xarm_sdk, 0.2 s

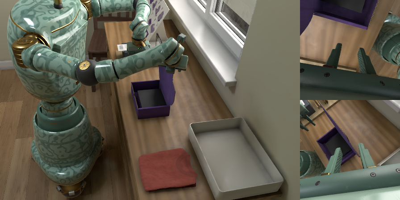R 661 -92 308, 0 67 -74, 100 0 0, 38. L 444 128 149, 0 0 -100, -88 -48 0, 38. Base. Camera 789 -1046 931, -17 75 -64, 96 26 4
right.set_servo_cartesian([661.1, -91.6, 308.2, -179.7, -42.3, 90.0])
right.set_gripper_position(296)
left.set_servo_cartesian([444.0, 127.5, 148.6, 180.0, 0.0, -61.2])
left.set_gripper_position(294)
base.move(0.0, 0.0, 0.0)

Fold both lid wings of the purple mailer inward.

right.set_servo_cartesian([660.9, -93.4, 308.3, -179.8, -42.4, 90.1])
left.set_servo_cartesian([443.7, 126.1, 149.0, 180.1, 0.1, -61.2])
base.move(-3.0, -31.9, 3.3)
